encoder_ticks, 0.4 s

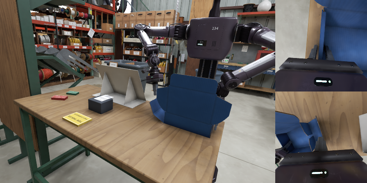R joints 91 61 -120 114 -43 -9 -29, 438 -198 137, 20 28 -94, -22 -92 -32, 0. L joints 71 40 -120 103 -36 -42 -38, 433 156 23, 39 1 -92, 2 -100 0, 26. Torso joints 893. Base. Camera 1288 203 427, -81 -51 -29, -55 83 6
3080,2746,685,3344,1560,1948,1715,0,2855,2499,683,3221,1641,1565,1618,26,893,0,0,2048

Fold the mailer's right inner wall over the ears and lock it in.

3027,2797,644,3289,1685,1986,1442,0,2847,2493,668,3212,1680,1540,1603,22,892,0,0,2048
